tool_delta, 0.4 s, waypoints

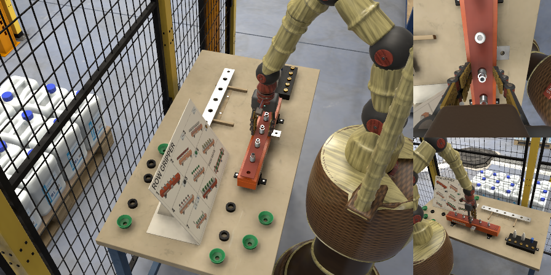R 188 1217 1205, 0 100 1, 95 0 -31, 49. Base. Camera 2136, -2 72 69, 100 2 0

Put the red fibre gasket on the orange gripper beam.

R499500503500500499519
